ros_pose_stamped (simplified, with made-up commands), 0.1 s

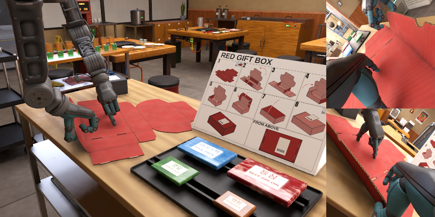R 108 -425 858, 6 3 -100, 86 51 7, 28, tips 16 17 106, 16 77 108, 6 44 74, -10 41 66. L 206 -233 834, 19 2 -98, -17 99 -1, 72, tips 15 13 122, 15 -103 124, 6 -44 74, -10 -40 66. Base. Camera 156 -1242 1262, 23 90 -37, 97 -25 -1
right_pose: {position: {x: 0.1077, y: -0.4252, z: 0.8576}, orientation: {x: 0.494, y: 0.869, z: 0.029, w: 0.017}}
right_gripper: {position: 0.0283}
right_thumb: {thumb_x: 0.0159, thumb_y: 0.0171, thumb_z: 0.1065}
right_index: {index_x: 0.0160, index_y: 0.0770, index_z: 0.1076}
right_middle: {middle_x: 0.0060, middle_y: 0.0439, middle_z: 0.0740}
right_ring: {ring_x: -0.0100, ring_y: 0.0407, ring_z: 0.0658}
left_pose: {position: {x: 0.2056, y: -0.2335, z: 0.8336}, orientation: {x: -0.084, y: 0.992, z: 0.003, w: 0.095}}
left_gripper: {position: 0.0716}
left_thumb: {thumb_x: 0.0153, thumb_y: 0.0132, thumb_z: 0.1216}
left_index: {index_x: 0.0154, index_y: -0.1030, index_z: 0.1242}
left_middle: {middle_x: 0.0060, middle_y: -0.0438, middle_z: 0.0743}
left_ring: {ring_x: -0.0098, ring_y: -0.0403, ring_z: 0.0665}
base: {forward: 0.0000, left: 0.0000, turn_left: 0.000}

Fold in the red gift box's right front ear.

right_pose: {position: {x: 0.1412, y: -0.4123, z: 0.8615}, orientation: {x: 0.459, y: 0.888, z: -0.007, w: -0.002}}
right_gripper: {position: 0.0280}
right_thumb: {thumb_x: 0.0157, thumb_y: 0.0173, thumb_z: 0.1064}
right_index: {index_x: 0.0165, index_y: 0.0766, index_z: 0.1078}
right_middle: {middle_x: 0.0060, middle_y: 0.0439, middle_z: 0.0739}
left_pose: {position: {x: 0.2028, y: -0.2265, z: 0.8215}, orientation: {x: -0.082, y: 0.992, z: 0.011, w: 0.093}}
left_gripper: {position: 0.0566}
left_thumb: {thumb_x: 0.0196, thumb_y: 0.0072, thumb_z: 0.1230}
left_index: {index_x: 0.0191, index_y: -0.0918, index_z: 0.1276}
left_middle: {middle_x: 0.0060, middle_y: -0.0438, middle_z: 0.0742}
left_ring: {ring_x: -0.0098, ring_y: -0.0404, ring_z: 0.0664}
